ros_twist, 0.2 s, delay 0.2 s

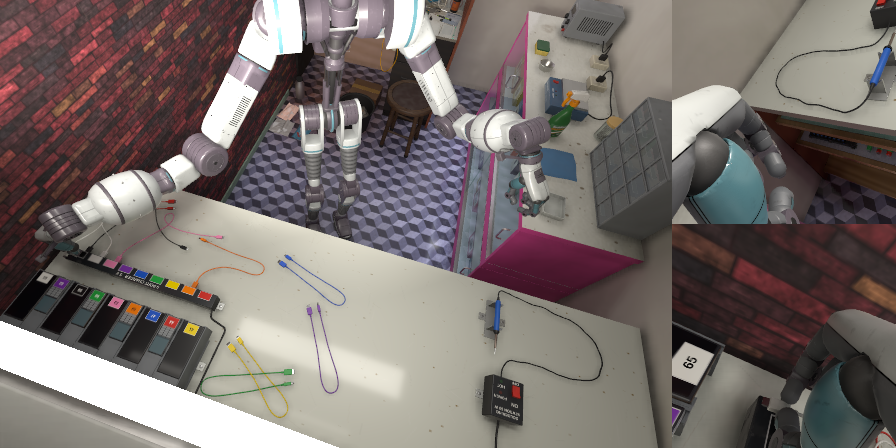R 423 -986 69, 3 -6 -100, -60 -80 3, 0, tips 24 45 133, 27 72 136, 9 56 78. L 621 481 202, 0 1 -100, -94 -34 -1, 2, tips 24 -42 133, 27 -75 135, 9 -54 93. Base. Camera 1068 -282 1102, -48 15 -86, 22 97 5

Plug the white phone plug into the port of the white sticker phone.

right_twist: {linear: {x: 0.046, y: -0.036, z: -0.018}, angular: {x: 0.00, y: 0.00, z: 0.00}}
right_gripper: {position: 0.001}
right_thumb: {thumb_x: 0.000, thumb_y: 0.000, thumb_z: 0.000}
right_index: {index_x: 0.000, index_y: 0.000, index_z: 0.000}
right_middle: {middle_x: 0.000, middle_y: 0.000, middle_z: 0.000}
left_twist: {linear: {x: 0.000, y: 0.000, z: 0.000}, angular: {x: 0.00, y: 0.00, z: 0.00}}
left_gripper: {position: 0.003}
left_thumb: {thumb_x: 0.000, thumb_y: 0.000, thumb_z: 0.000}
left_index: {index_x: 0.000, index_y: 0.000, index_z: 0.000}
left_middle: {middle_x: 0.000, middle_y: 0.000, middle_z: 0.000}
cmd_vel: {linear: {x: 0.000, y: 0.000}, angular: {z: 0.00}}
